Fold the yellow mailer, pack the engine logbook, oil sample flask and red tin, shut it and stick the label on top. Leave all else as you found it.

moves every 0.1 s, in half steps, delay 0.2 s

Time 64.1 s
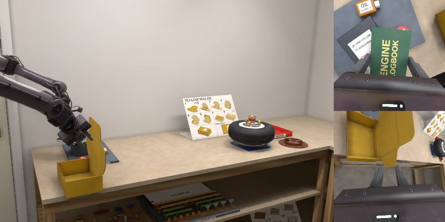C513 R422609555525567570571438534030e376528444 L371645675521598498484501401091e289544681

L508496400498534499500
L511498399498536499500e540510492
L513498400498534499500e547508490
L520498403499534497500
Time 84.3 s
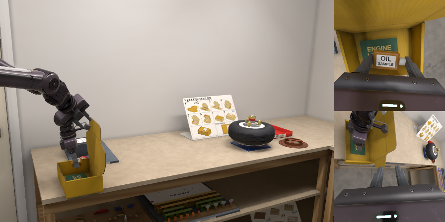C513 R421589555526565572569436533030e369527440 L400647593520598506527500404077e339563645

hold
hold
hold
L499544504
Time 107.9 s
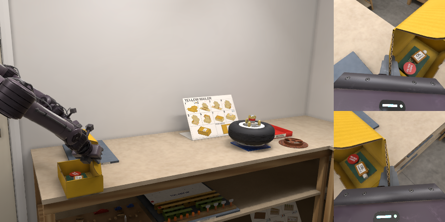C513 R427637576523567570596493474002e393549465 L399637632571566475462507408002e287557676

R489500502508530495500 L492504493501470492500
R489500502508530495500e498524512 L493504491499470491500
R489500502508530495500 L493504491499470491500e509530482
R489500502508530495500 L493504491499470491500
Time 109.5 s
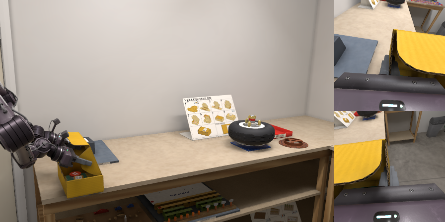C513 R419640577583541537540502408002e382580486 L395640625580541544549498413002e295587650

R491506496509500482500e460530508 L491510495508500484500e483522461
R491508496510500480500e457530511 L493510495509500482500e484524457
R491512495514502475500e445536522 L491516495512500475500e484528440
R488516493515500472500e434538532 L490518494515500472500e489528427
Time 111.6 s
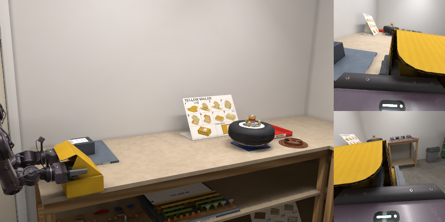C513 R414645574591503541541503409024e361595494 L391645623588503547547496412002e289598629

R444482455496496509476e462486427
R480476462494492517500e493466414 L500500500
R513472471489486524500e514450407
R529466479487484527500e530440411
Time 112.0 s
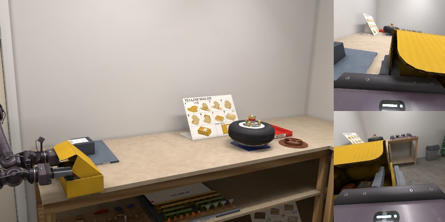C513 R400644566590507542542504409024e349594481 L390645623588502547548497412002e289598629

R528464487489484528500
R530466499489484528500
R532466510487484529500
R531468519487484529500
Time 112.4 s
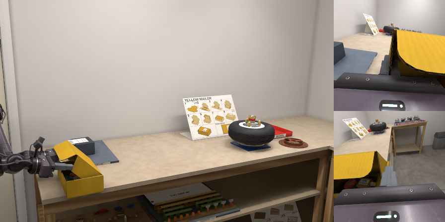C513 R404637561582528550551505414000e355582462 L390645623588503548548496412002e289598629

R529470524489486530500
R526474532489486530500
R522478538487484529500
R514488546487484529500
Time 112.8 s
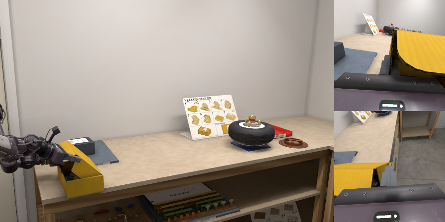C513 R412630564567550555559510420000e367569455 L391645623588503547548496412002e289598629

R507496550487484529500
R501502554487484529500
R496506554487484529500
R492512555486484531500
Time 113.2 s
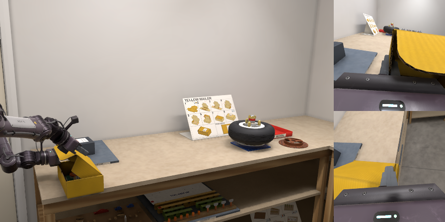C513 R416627574548568556565516425000e376565458 L391645623588502547548497412002e289598629

R488518553486484531500
R486526548487484529500e538520585
R482534540487484529500 L500500500500500500522
R477540527488486525500
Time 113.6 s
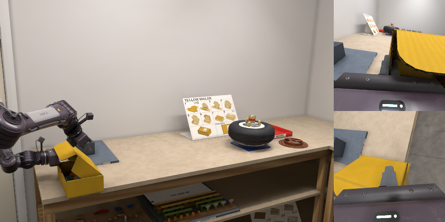C513 R416629586525581553569524431000e384572474 L391645623588503547548497412002e289598629

R473540515493490519500
R481526505496496509500
R491508501
hold
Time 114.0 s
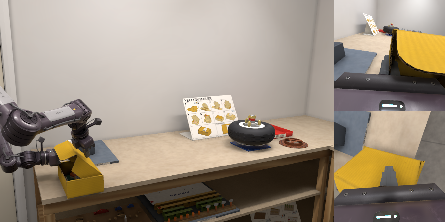C513 R411638593504588547570531436000e388575488 L391645623588502547548497412002e289598629

hold
hold
hold
hold
hold
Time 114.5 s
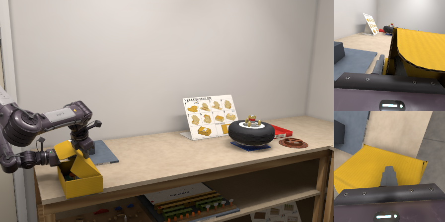C513 R411639593503588547570532436000e388576488 L391645623588503547548497412024e289598629

L496496500
hold
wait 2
L462500481e466504487
L427498461500502500500e432506472
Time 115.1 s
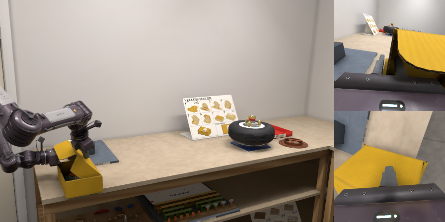C513 R411639593503588547570532436000e388576488 L391645623588503547548497412024e289597629

L414494452501502498500e419504465
L421488450501502498500e422500464
L437474446497502507500e423492472
L456456440494502517500e423484477
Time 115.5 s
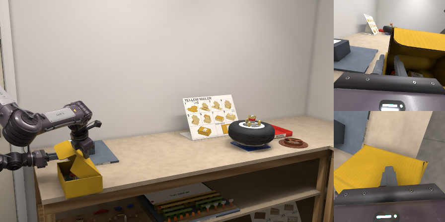C513 R410639593503588547570532436000e388576488 L376645615589502546547497412024e276598624

L474446439493502519500e431482469
L488442437493502519500e444484457
L513442439493502519500e476496456
L537450443495504519500
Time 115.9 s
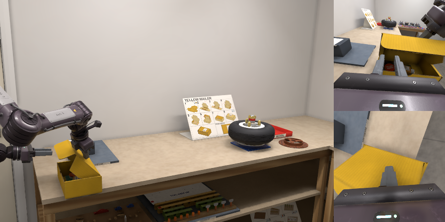C513 R411639593503588547570532436000e388576488 L368635602588515545546498411024e259595618

L559470452493504519500
R498500499 L569496465493502519500
R491504496 L544540480496502511500
R484510492500502500500 L511578494
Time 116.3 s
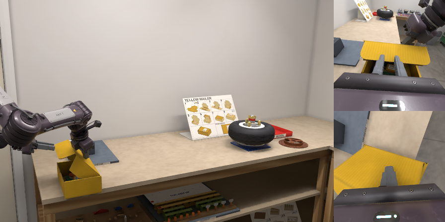C513 R411639593503588547570532436000e388576488 L378626590586531542544500410024e259596608

R482512491 L499580502
R482510495 L504562506
R488508498 L512550509
R493510497 L515540510
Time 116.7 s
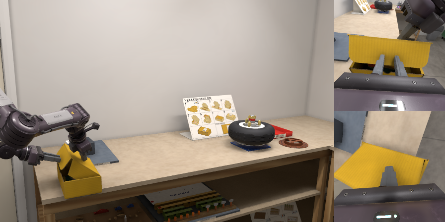C513 R408641591504588547569532435000e386576487 L382641589585534541543500410024e266598603

R493512497 L512528509499500502500
R487516495 L507518505
R483518494 L497510501
R483522494 L490502498
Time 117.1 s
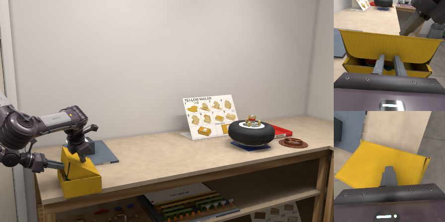C513 R407643591504588547569532435000e385577486 L385649590585534541543500410024e269599602

R485526494 L478492491e492498505
R487530495 L466484487
R489530496 L463482486
R491528496 L465482484
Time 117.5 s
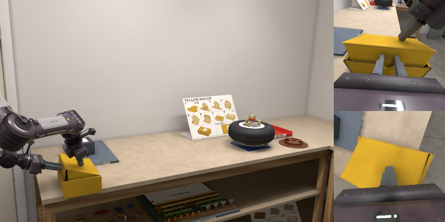C513 R405647590504588547569532435000e384578484 L382649588585534540543500410024e269599602

R493528497 L478488491
R493528497
R494518498
hold
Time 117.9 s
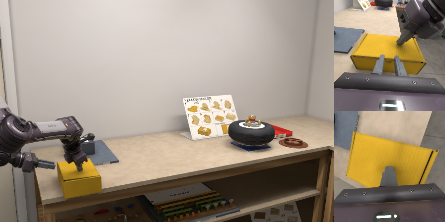C513 R404653589504588547569532435000e382579484 L376646586585534541543500410024e264597602

R496508499
hold
R497502501 L496498505499500497506
R501476509 L489500534487498491500
R508446524 L480504567477494482500
R517434545500502500500 L477504583472492478500
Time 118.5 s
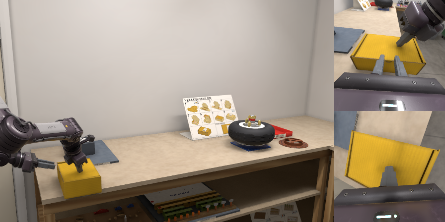C513 R404654589504588547569532435000e382580484 L376646586585534541543499410024e264597602

R520442555 L474502584470494478500
R523446558500502500500e530486561 L475502582470494478500e472482562
R522450554 L475504581470494478500
R513470533500502500500 L478504579470496478500
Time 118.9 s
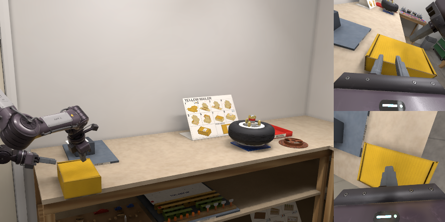C513 R407642598504588547569532435000e386579492 L372647603588529538546475415030e256595614

R503490510 L476504579470496478500
L476502579469496480500
L475502581469496480500
L477504581469496480500
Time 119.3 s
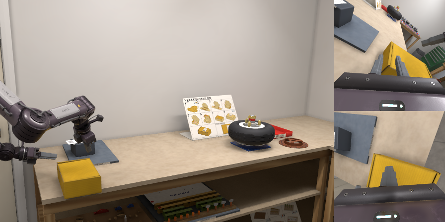C513 R411635605504588547568532434000e390577500 L367648621591522535542449425030e250590625

L478504579467498479500e491480535
L478504579467500479500
L477504581469498481500
L476504579469500481500
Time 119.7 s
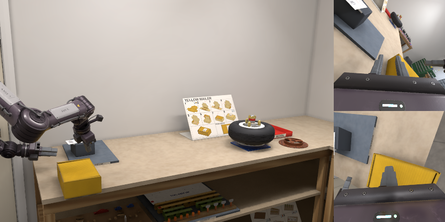C513 R410635605504588547568532434000e390577500 L362649639593516533534426441030e247585633

L476502579469500481500
L476502579467500481500
R499498497 L476502579467500481500
L478502579468502483500
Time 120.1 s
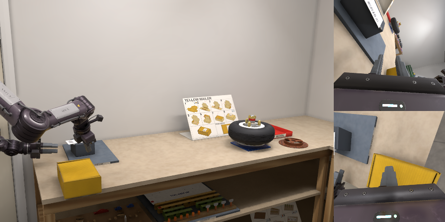C513 R410635605504588547568532434000e390577500 L357650657595510530522410461030e245582638

L479502578468502483500
L479502578468502483500
L479502571470504484500e527512508
L485500544481502488500e521508508
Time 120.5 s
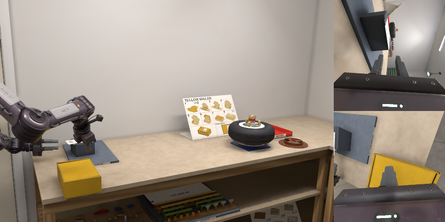C513 R410635605504588547568532434000e390577500 L352651675596504526508401485030e247582639

hold
hold
hold
hold
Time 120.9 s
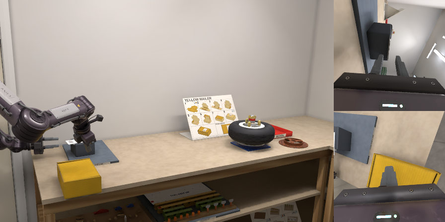C513 R410635606504588547568532434000e390577500 L349652686597500525499400501030e250584640

hold
L501500498
hold
R500500496
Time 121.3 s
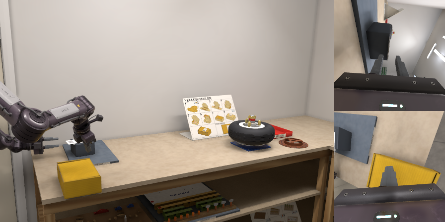C513 R410635605504588547568532434000e390577500 L349652685597500525500400500030e250584640

hold
hold
R499498497
L516498502
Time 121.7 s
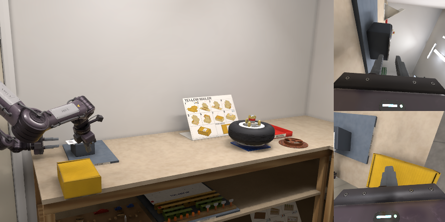C513 R410636605504588547568532434000e390577499 L349652685597500525500400500030e250584640

L548498508
L564496512
L556498511
L535498505
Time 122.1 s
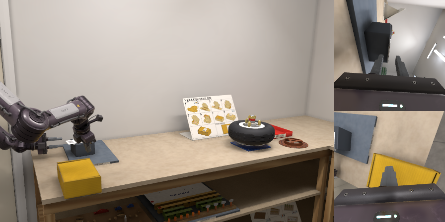C513 R410635605504588547568532434000e390577499 L356652687597499525499400500030e253585640

L513496501
hold
hold
L499498497500500500470
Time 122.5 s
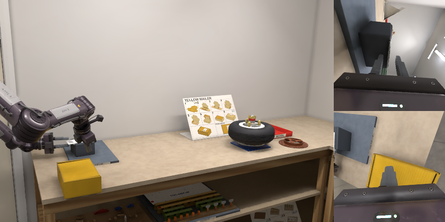C513 R411635605504588547568532434000e390577499 L363652688597500525500400500030e258587641

L503500499
hold
hold
hold
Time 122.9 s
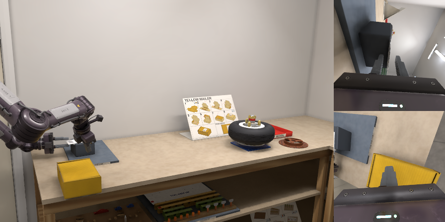C513 R410636605504588547568532434000e390577499 L363652689597500525500400500022e259587641

hold
hold
hold
hold
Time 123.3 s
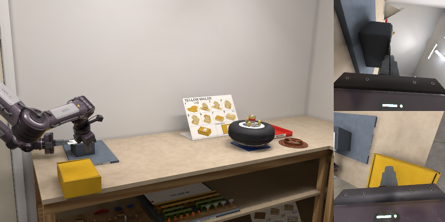C513 R410635605504588547568532434000e390577499 L363652689597500525500400500000e259587641

hold
L495496496
hold
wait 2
L491470496
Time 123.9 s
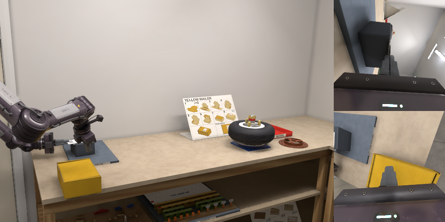C513 R411636605504588547568532434000e390577499 L363652689597500525500400500000e258587642

L488440491
L489422474
L494424455499502502500e449450526
L510452431e471468514
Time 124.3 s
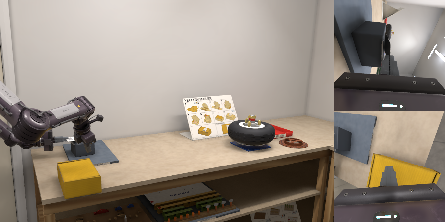C513 R411635605504588547568532434000e390577499 L362646688597500525500400500000e253583643

L527484408499502504500e491498495
L533500397499504504500
L533502397499504504500
L533502397499504504500
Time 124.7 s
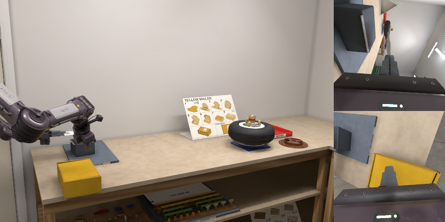C513 R410635605504588547568532434000e390577499 L364635674597502524502400501000e245577646

L531502398499504504500
L531502398498502506500e515524473
L531502398496502505500e518526470
L532502399499504504500e520530465
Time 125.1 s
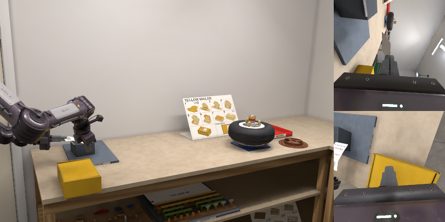C513 R410635605504588547568532434000e390577499 L371636652598506521505400502000e246581640

L532504399499504504500e521530461
L531504398498504506500e525530458
L531502398498502506500e526528454
L531502398496502505500
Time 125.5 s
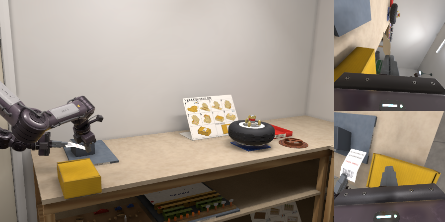C513 R410636605504588547568532434000e390577499 L379637629598510519509400504000e250587632

L530504400497504503500
L532504401499504504500
L529502408498502506500
L516500442499502504500
